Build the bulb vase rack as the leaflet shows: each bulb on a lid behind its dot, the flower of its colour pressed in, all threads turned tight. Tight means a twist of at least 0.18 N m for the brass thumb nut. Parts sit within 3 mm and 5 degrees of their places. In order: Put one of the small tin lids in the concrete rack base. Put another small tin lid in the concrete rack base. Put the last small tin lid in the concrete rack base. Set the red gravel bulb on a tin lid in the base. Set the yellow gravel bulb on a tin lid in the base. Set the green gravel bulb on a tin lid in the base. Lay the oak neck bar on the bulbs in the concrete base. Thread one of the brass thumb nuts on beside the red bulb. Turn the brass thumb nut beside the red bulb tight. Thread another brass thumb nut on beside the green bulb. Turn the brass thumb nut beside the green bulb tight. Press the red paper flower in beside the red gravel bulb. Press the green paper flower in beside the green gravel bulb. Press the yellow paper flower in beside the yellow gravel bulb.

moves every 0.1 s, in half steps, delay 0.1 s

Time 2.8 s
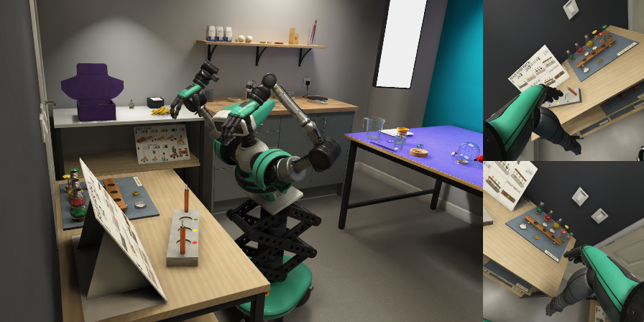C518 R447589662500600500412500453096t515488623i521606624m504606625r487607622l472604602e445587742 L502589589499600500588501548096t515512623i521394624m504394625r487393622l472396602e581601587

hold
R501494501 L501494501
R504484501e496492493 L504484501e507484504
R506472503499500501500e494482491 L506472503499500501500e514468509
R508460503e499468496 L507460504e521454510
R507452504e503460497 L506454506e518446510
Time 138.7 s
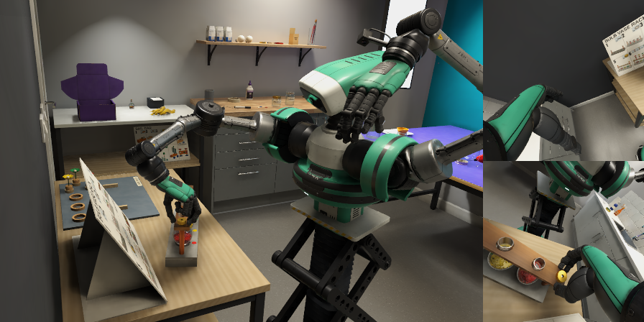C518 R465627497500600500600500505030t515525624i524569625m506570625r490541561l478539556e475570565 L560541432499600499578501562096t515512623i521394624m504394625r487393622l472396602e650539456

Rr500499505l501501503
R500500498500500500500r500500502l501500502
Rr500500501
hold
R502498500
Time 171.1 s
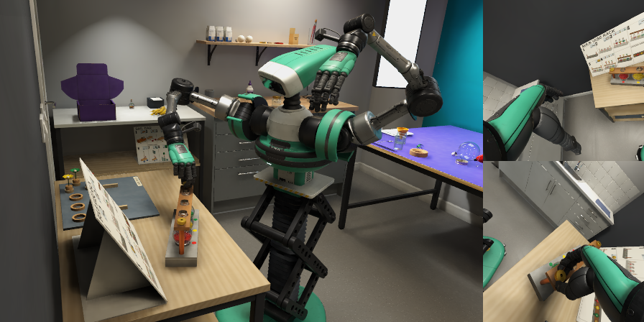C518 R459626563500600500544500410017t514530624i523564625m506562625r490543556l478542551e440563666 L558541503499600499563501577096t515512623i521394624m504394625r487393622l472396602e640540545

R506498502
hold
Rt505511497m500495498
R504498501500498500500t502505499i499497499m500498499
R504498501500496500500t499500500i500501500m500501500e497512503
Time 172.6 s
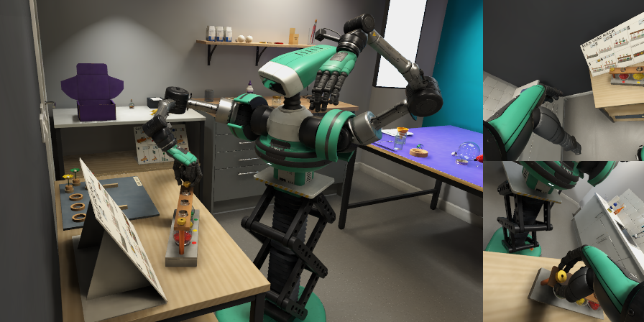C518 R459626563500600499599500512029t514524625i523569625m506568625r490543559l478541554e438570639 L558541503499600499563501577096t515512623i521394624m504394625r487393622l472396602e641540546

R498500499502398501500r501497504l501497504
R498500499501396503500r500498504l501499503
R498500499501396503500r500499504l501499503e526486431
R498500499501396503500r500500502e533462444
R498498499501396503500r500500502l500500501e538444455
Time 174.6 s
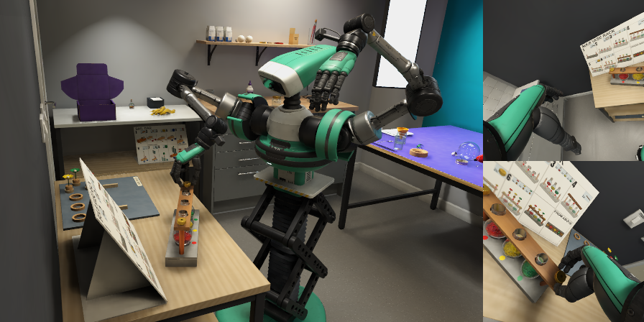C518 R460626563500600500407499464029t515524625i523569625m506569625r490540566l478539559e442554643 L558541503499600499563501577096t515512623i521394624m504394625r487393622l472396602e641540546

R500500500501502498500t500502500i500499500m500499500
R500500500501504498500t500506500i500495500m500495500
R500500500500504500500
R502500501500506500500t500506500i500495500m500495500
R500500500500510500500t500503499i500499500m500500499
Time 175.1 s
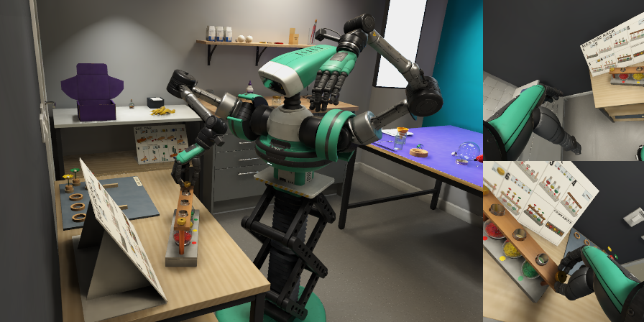C518 R460626563500600500405500467021t515528625i523564626m506565626r490540566l478539559e442554642 L558541503499600499563501577096t515512623i521394624m504394625r487393622l472396602e641540545

R500500500500522500500t501507498i500498499m500498499r500500499l501501499
R498500499500554500500t501512496i499495498m500495498r500500497l501500497
R498498499500586500500l501500497e520488424
R496498499502600501500t502513496i499494498m500495498r500500497l501500497
R496498499502604501500r500500497l501500497
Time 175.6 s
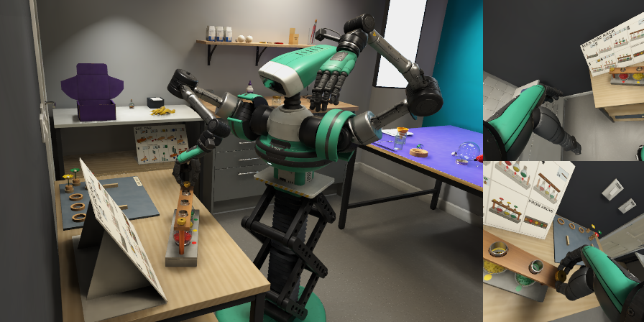C518 R460626563500600500403501523018t514530624i523563625m506563625r490540563l479539556e446553629 L558541503499600499563501577096t515512623i521394624m504394625r487393622l472396602e641539546

R497498501502604501500i500495499e525498437
R497498501499604502500r500500497l500500498e530488447
R497498501499604502500r500501497l500500498
R497498501500604500500
R495498502500606500500e498520484
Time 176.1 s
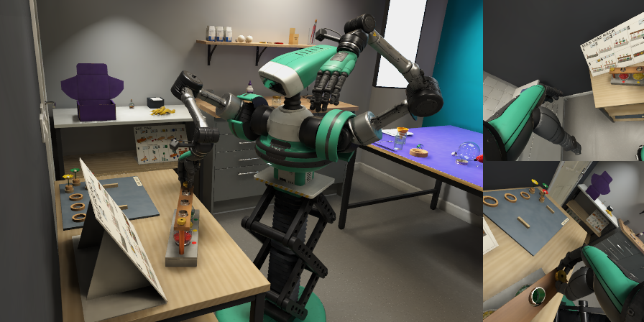C518 R460626563500600500462500592018t514530624i524563625m506563625r490540558l479539553e451554616 L558541503499600499563501577096t515512623i521394624m504394625r487393622l472396602e641540546

R497498503500606500500t504512497r500501498l500501499
R497498503500604500500
R497498503500604500500
R497498503498604499500r499501499l500501499
R497498503498606499500
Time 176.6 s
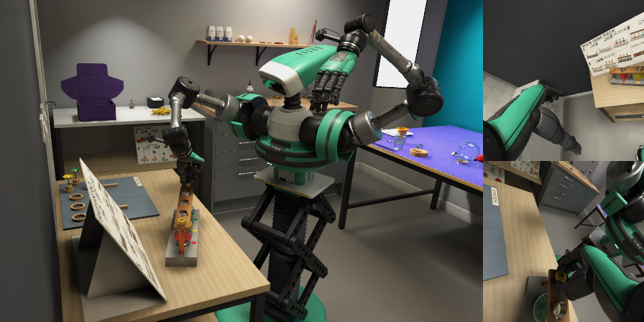C518 R460626563499600500553500585018t514530624i524563625m506564625r490541557l479540552e448559619 L558541503499600499563501577096t515512623i521394624m504394625r487393622l472396602e641540545

R499498504498606499500
R499498504498604499500
R499498504498604499500
R499498502498606499500e476514596
R499498502498606499500
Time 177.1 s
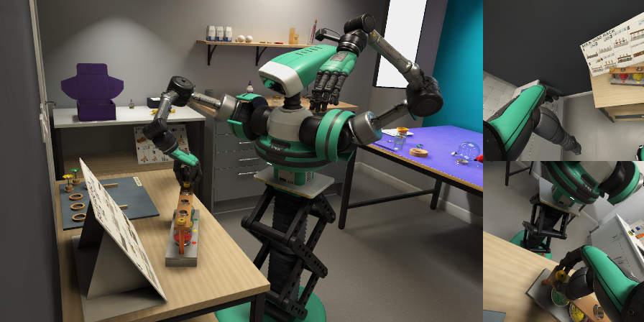C518 R459626563499600500600501505018t514530624i524563625m506564625r490542556l478541551e440561638 L558541503499600499563501577096t515512623i521394624m504394625r487393622l472396602e641540545

R499498502498604499500e489520603
R501498503498604499500
R501496503498604499500t504511497i498494498m500494498r500501499l500501500e502522596
R502496501497602501500e505528584
R500496500497596501500
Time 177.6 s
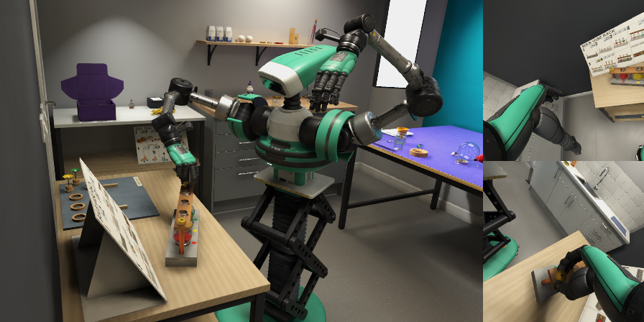C518 R459626563500600501562501422018t515531624i524564625m506564625r490543556l478542551e439566662 L558541503499600499563501577096t515512623i521394624m504394625r487393622l472396602e640540545

R503496499496564500500
R503496499496526499500
hold
hold
R502496501499498502500t502510498m500496499
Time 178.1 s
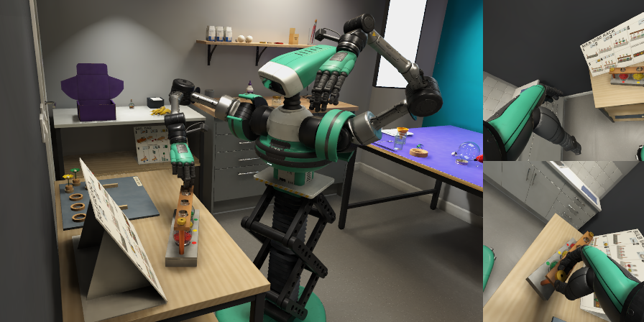C518 R459626563501600500538500407018t516530624i523563625m506563624r490543556l478542551e440566667 L558541503499600499563501577096t515512623i521394624m504394625r487393622l472396602e640540545

R502496501499496502500t500504499i500498499m500499499
R502498501500488500500t499500500i500501500m500501500
R500498500500474500500t500499500m500501500
R500500500502444501500t500499500i500502500m500502500e487518467
R500500500502414501500t500498500i500502500m500502500
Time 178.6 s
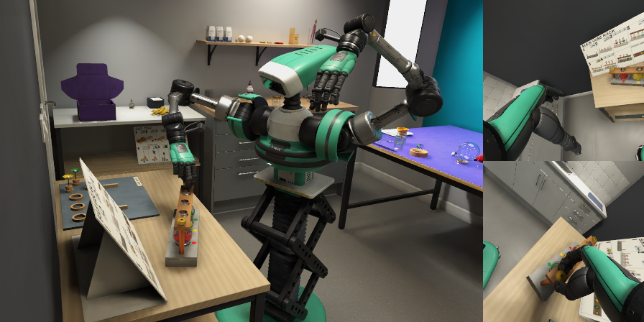C518 R460626563499600500558500418022t516528625i523565625m506565625r490543556l478542551e439567664 L558541503499600499563501577096t515512623i521394624m504394625r487393622l472396602e641540546

R499502502501400498500t500497500i500503500m500503500
R498500499501398498500i500502500m500502500
R498500499500396500500r500499501l500499501
R500500500500396500500t499499500m500501500r500499504l501498504
R500502500502396501500i500501500r500497505l500499503e510492405
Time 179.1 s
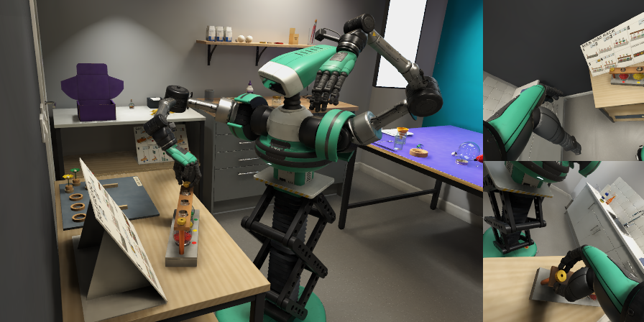C518 R459626563500600499600500498027t516525625i523568625m506568625r490542557l478541552e437570642 L558541503499600499563501577096t515512623i521394624m504394625r487393622l472396602e641540546

R500502500502396501500r500499506l501499505
R498500499502396501500r500499503e523490412
R498500499502398501500r500500502l500500503
R498500499501398503500r500500502l500500502e526484435
R499500502501396503500e532464448
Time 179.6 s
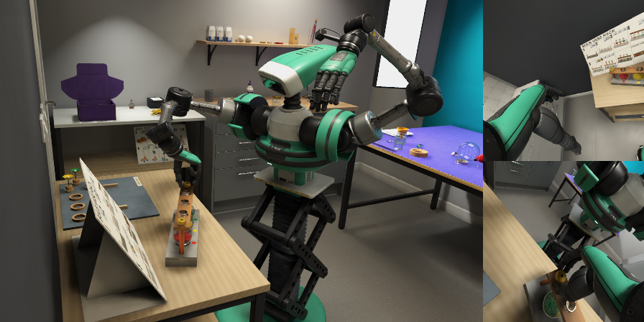C518 R459626563501600499560500580028t515525625i524569625m506568625r490540563l478540558e443568622 L558541503499600499563501577096t515512623i521394624m504394625r487393622l472396602e641540545

R499498502500396504500r500500502e538440459
R497498501500396504500r500500502l501500501e535442471
R498498499501396503500e530450484
R497500501501396503500
R497500501499396502500l500499501e507470514
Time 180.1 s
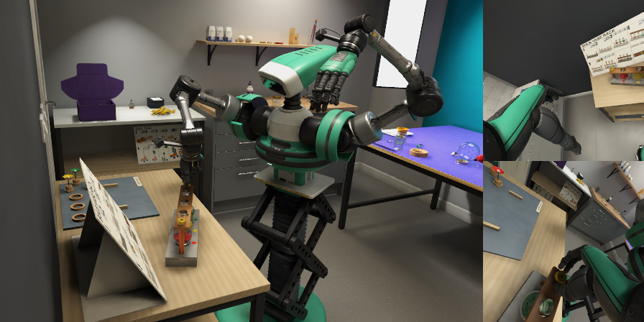C518 R460626563500600500468500595028t515525625i524569625m506568625r490540566l479540559e451555616 L558541503499600499563501577096t515512623i521394624m504394625r487393622l472396602e640540545

R498500499500398500500
R500498500500398500500
R502498501500398500500
R502498501499396502500e488484558
R502500501499396502500e478500571
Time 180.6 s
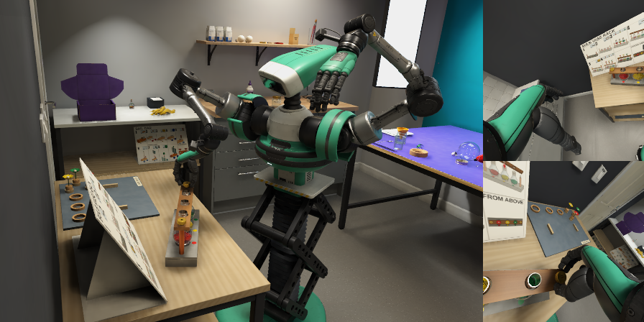C518 R459626563500600500404500529028t515525625i524569625m506568625r490540566l479539560e448550627 L558541503499600499563501577096t515512623i521394624m504394625r487393622l472396602e641540545

R502500501500398500500
R502500501500406500500
R502500501500440500500
R500500500498478499500
R500500500
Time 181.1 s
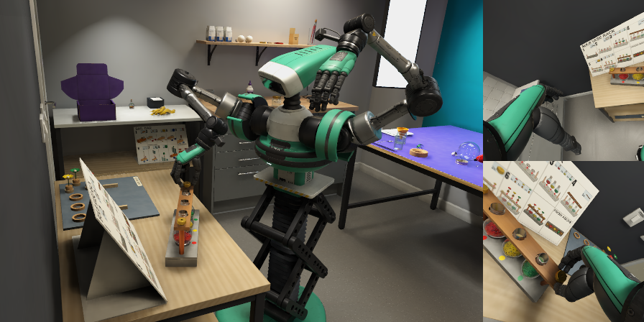C518 R460626563500600500406500465028t515525625i524569625m506568625r490540566l479539560e443553643 L558541503499600499563501577096t515512623i521394624m504394625r487393622l472396602e641540546

R500500500
Rt500504499i500498500m500498500
Rt500506499i500496500m500496500
R499498502500502500500t500505500m500496500
R500498500500504500500t500500501i500496500m500496500
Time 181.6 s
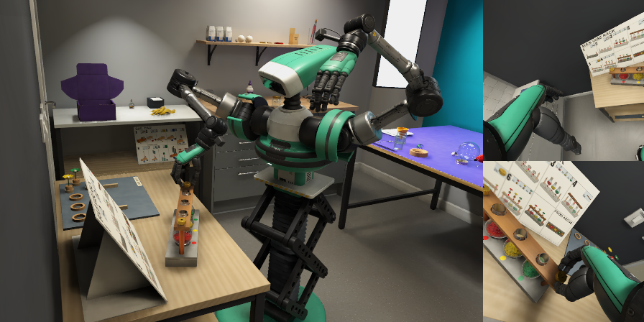C518 R460626563500600500406500466022t516529624i524565625m506565625r490540566l479539560e443554643 L558541503499600499563501577096t515512623i521394624m504394625r487393622l472396602e641540545

R498500499500506500500t499498500i500496500m500496500
R498500499500510500500t500504499i500499500m500499500l500500499
R500500500500522500500t501510497i500499499m500498499r500500497l501500498
R500500500500554500500t501509498m500499499l501500497
R497500501500586500500m500498499r500500497e523486421
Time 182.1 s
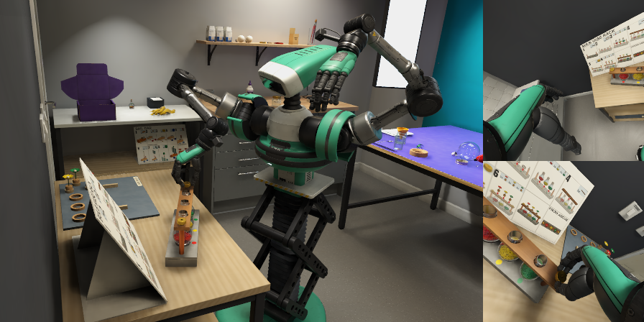C518 R460626563500600499401500486019t515529624i524563625m506564625r490540564l479539558e444553637 L558541503499600499563501577096t515512623i521394624m504394625r487393622l472396602e641540546

R498498499502600501500t501508498i499498500r500500497l501501497
R496498499502604501500t501510497i499497499m500497498r500500497
R496498500500604500500t502511497i499496499m500496498r500500497l501500498
R497498503500604500500t503511497r500500497l500500498e525496448
R497498501500604500500l500500498
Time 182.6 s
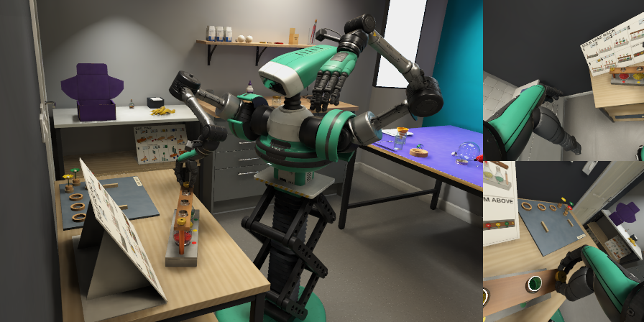C518 R460626563500600500430500572019t515529624i523563624m507563624r490540560l479539554e450553619 L558541503499600499563501577096t515512623i521394624m504394625r487393622l472396602e641540546

R497498501500606500500t503512497r500501497l500500498e510510470
R497498503500606500500i500496499m499495499l500501498
R497498503500604500500
R497498503500604500500e488516508
R497498503500604500500r499502499l500501499
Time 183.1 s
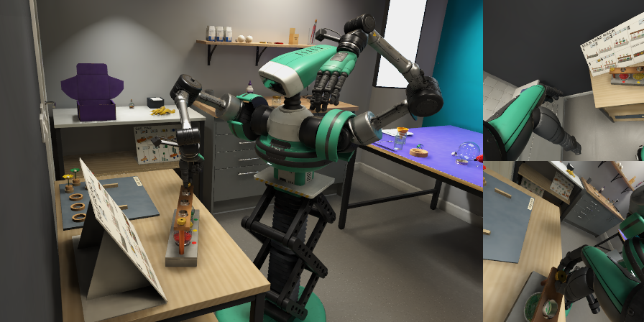C518 R460626563500600500518500598018t515530624i524563625m506563625r490541557l479540552e450556616 L558541503499600499563501577096t515512623i521394624m504394625r487393622l472396602e641540545

R497498503500604500500
R497498503498606499500
R499498504498606499500
R499498504498606499500
R499498502498604499500e472512586
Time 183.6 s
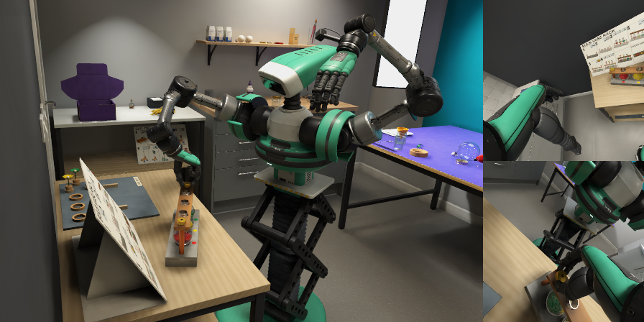C518 R459626563499600500591500542018t515530624i524563625m506563625r490542556l478541551e444559629 L558541503499600499563501577096t515512623i521394624m504394625r487393622l472396602e641540545

R499498502498604499500e474518597
R499498502498606499500e480518602
R499498502498606499500e489520603
R499498502498604499500e494526599
R500498500497604501500e501526593
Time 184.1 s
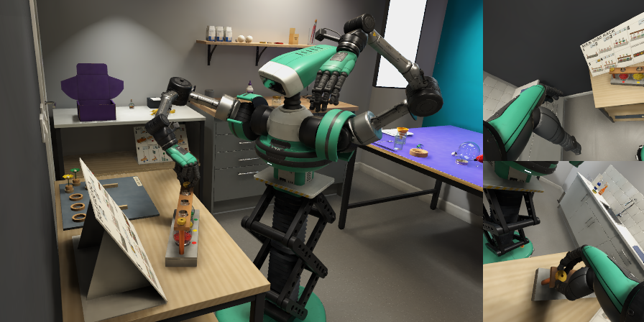C518 R459626563500600501587501450018t516531624i524563625m506564625r490542556l478541551e438564653 L558541503499600499563501577096t515512623i521394624m504394625r487393622l472396602e640540545

R500496500497602501500
R502496501497596501500i498494498m500494497e513498564
R503496499496562499500
R501496498496526499500
hold
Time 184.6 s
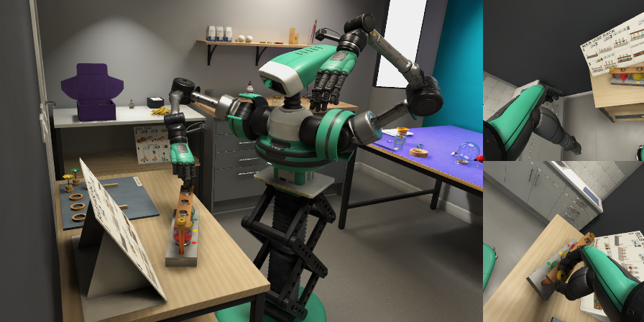C518 R460626563501600500538500407018t516530624i523563625m506563625r490542556l478541551e440565667 L558541503499600499563501577096t515512623i521394624m504394625r487393622l472396602e641539545

hold
R500496500499498502500t500509498i500496499m500496499
R500498500499494502500t500504499i500498499m500498499
R500498500500486500500t500499500i500501500m500501500
R500498500502474501500t500499500
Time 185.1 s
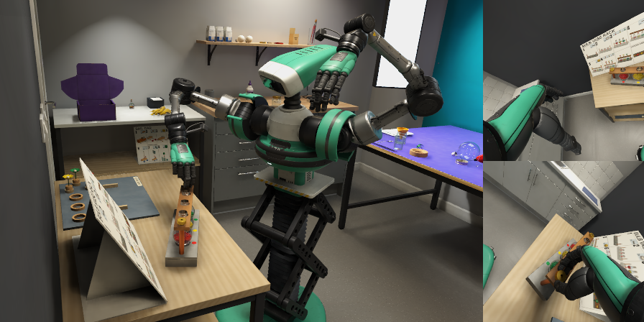C518 R460626563500600499542499409019t517529624i524564625m506563625r490542556l478541551e440565667 L558541503499600499563501577096t515512623i521394624m504394625r487393622l472396602e641539546

R500500500502446501500t500498500i500502500m500502500e488520471
R500502500502416501500t500498500i500502500m500503500
R499502502501400498500t500498500i500502500
R498500499501396498500
R500500500501396498500t499498500m500502500r500500503l500500503
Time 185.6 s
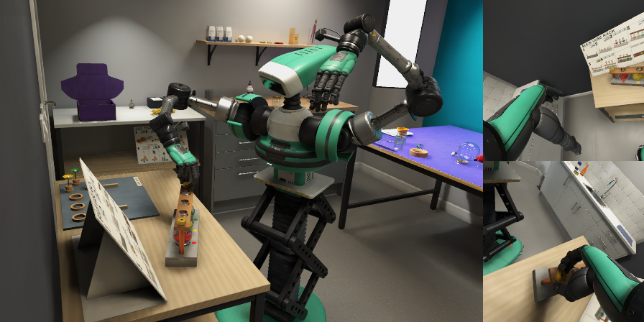C518 R459626563500600500592500461025t516527624i523567625m506567625r490542556l478541551e437569652 L558541503499600499563501577096t515512623i521394624m504394625r487393622l472396602e640540546

R502500501500396500500r500499504l500499503
R500500500500396500500i500501500r500499503e509494402
R498500499502396501500m501501500r501497504l501498505
R500500500502396501500r500498504l501499504e523488412
R500502500501396503500l500500503
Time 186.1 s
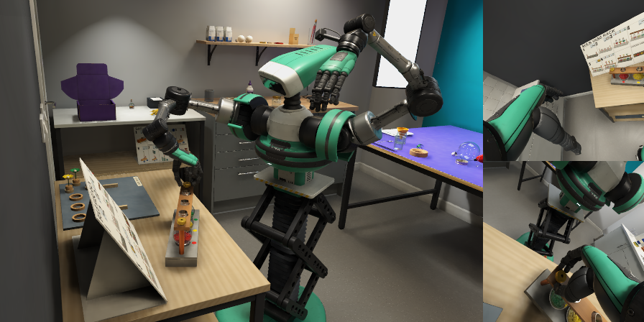C518 R459626563501600499585499553028t516525624i523568625m506569625r490540562l479539557e441568628 L558541503499600499563501577096t515512623i521394624m504394625r487393622l472396602e641540546

R498500499501396503500r500500502l500500502e526486435
R498500499501396503500r500500502e532466448
R500500500501398503500e538446455
R499498502500398504500r500500502l501500501e534446470
R497498501500396504500r500501501e530448484
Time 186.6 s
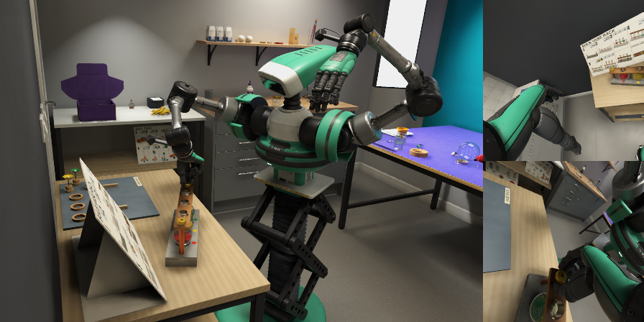C518 R460626563501600499507501600028t516525624i523568625m507569625r490539565l478539559e449559616 L558541503499600499563501577096t515512623i521394624m504394625r487393622l472396602e641539546

R497498501501396503500
R497498501501396503500e510468513
R498500499499396502500
R500500500500396500500
R502498501500398500500e489480548
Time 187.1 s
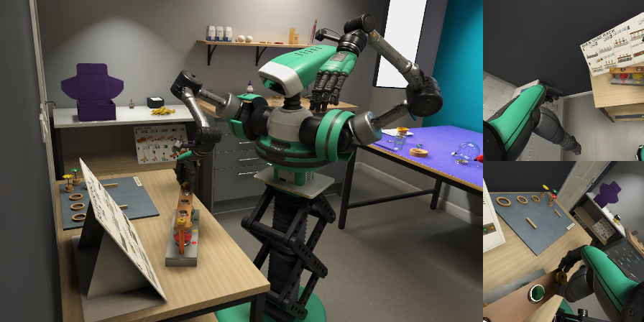C518 R459626563501600500422501562028t516525624i523568625m507569625r490540566l479539560e450552621 L558541503499600499563501577096t515512623i521394624m504394625r487393622l472396602e640540545

R502498501500398500500
R502500501500398500500e475502572
R502500501500398500500
R502500501500404500500
R502498501497440501500
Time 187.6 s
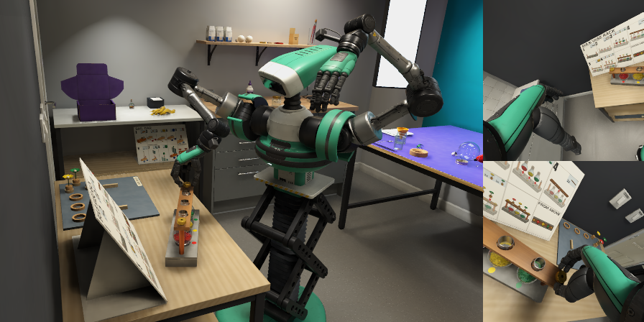C518 R460626563500600501403500475028t516525624i523568625m507569625r490540566l479539560e444552640 L558541503499600499563501577096t515512623i521394624m504394625r487393622l472396602e640540545

R499500502498478499500
R500500500
R501500498500500500500
Rt499502500m500498500
R499498502500502500500t499505500i500497500m500496500
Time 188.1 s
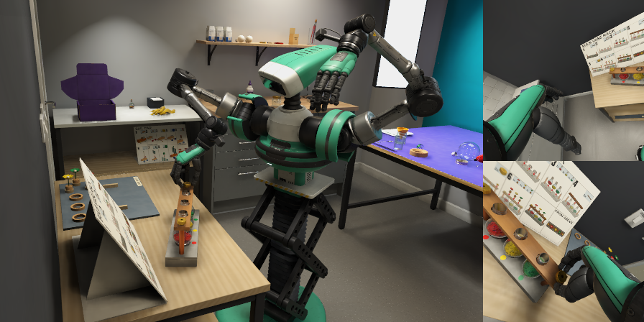C518 R460626563500600500406500465028t515525624i523568625m507569625r490540566l479539560e443553643 L558541503499600499563501577096t515512623i521394624m504394625r487393622l472396602e641540545

hold
R499498502500504500500t500504500m500496500
R500500500500506500500t500499500i500497501m500496501
R498500499500510500500
R498500499500522500500i500496500m500501500
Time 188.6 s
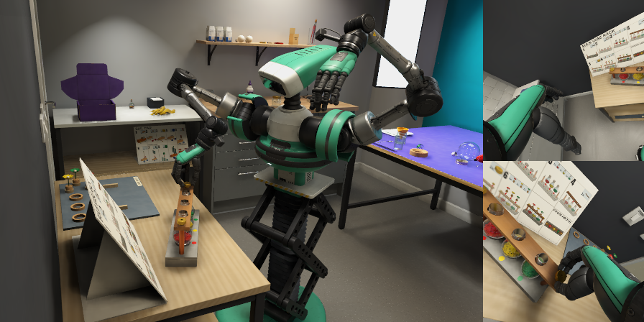C518 R460626563500600500405500469021t515527625i524564626m507563626r490540566l479539560e443553642 L558541503499600499563501577096t515512623i521394624m504394625r487393622l472396602e640540546

R500500500500554500500t501506499i500500499m500499499
R500500500500584500500t501510498i500499499m500497498r500500497l500500497e521490422
R501500498500600500500t501509498i500500499
R499500497500604500500t502509498i500498500r500500497
R496500499502604501500t503509498i499497499m499496499r500500497l501500498e519510437
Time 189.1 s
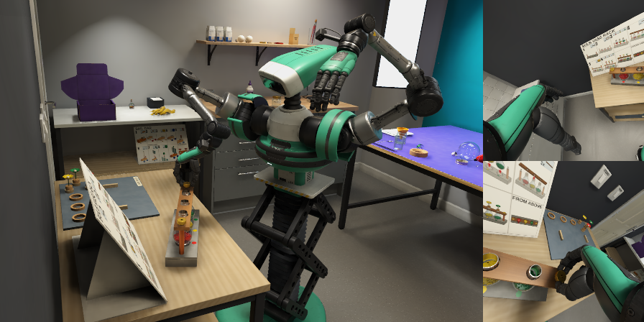C518 R460626563500600499409501541019t514529624i524564625m507564625r490540563l479539557e448552625 L558541503499600499563501577096t515512623i521394624m504394625r487393622l472396602e641540546

R496500500502604501500t503510498m499495498l501501498e520508445
R497500501500606500500t503511497i499497499m500494498r500500497l501501498e522498457
R497498501500606500500t503513497i500496499r500500497l500500498
R497498501500604500500l500500498
R495500502500604500500r500501497l500500498e493518495
